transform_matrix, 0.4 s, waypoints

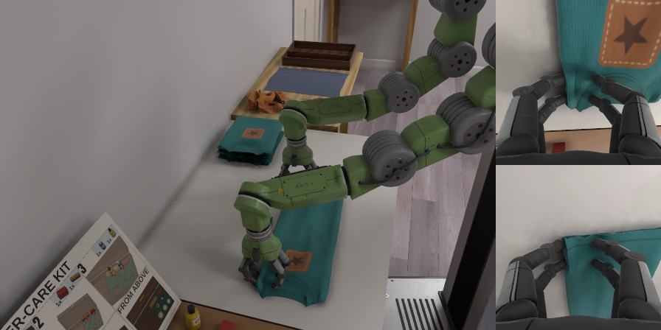R 482 -128 16, -7 2 -100, -96 25 8, 43, tips 18 -30 146, 18 29 146, -18 29 146, -18 -28 145. L 583 262 15, -8 2 -100, -97 25 8, 37, tips 18 28 145, 18 -25 145, -18 -25 145, -18 25 145. Base. Camera 538 1052 916, 8 -82 -57, -100 -6 -5
right matrix: -0.253 -0.964 -0.074 0.482 -0.967 0.253 0.018 -0.128 0.001 0.077 -0.997 0.016; gripper: 0.043; thumb: 0.018 -0.030 0.146; index: 0.018 0.029 0.146; middle: -0.018 0.029 0.146; ring: -0.018 -0.028 0.145
left matrix: -0.251 -0.965 -0.075 0.583 -0.968 0.250 0.016 0.262 0.003 0.077 -0.997 0.015; gripper: 0.037; thumb: 0.018 0.028 0.145; index: 0.018 -0.025 0.145; middle: -0.018 -0.025 0.145; ring: -0.018 0.025 0.145
base: 0.000 0.000 0.000

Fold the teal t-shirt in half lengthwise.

right matrix: -0.254 -0.964 -0.077 0.482 -0.967 0.253 0.018 -0.128 0.003 0.079 -0.997 0.015; gripper: 0.056; thumb: 0.018 -0.035 0.147; index: 0.018 0.036 0.147; middle: -0.018 0.036 0.147; ring: -0.018 -0.035 0.147
left matrix: -0.251 -0.965 -0.074 0.581 -0.968 0.250 0.018 0.262 0.001 0.076 -0.997 0.012; gripper: 0.023; thumb: 0.018 0.021 0.145; index: 0.018 -0.018 0.145; middle: -0.018 -0.018 0.145; ring: -0.018 0.019 0.145
